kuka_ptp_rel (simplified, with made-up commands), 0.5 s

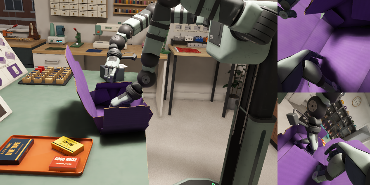R joints 93 22 64 81 13 -22 -102, 535 43 123, 8 27 -96, 9 96 27, 25, tips 15 14 90, 13 66 91, 5 37 62, -8 34 56. L joints 112 -8 9 106 12 32 11, 503 127 11, 2 -1 -100, -100 2 -2, 62, tips 13 13 102, 13 -86 105, 5 -37 63, -8 -34 56. Torso joints 799. Base. Camera 472 964 442, -5 -93 -36, -100 3 5

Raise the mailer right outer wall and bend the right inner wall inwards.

R: PTP_REL {A1 -0.98, A2 -7.37, A3 -2.92, A4 -5.00, A5 2.67, A6 1.99, A7 1.10}
R: GRIP(25.4)
L: PTP_REL {A1 -0.03, A2 0.02, A3 -0.03, A4 -0.07, A5 -0.05, A6 -0.05, A7 -0.05}
L: GRIP(46.8)
L: SET_thumb({thumb_x 0.0, thumb_y -0.7, thumb_z 0.9})
